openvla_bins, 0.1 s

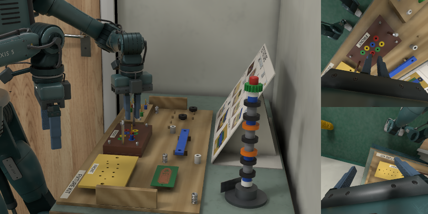R -239 57 1039, -1 95 32, -37 -30 88, 110. L -82 22 1387, 0 95 31, 93 -12 36, 16. Base. Camera 557, 1 -95 -31

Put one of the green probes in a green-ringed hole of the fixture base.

128 128 128 128 128 128 255 129 118 141 128 128 128 38 128 128 128
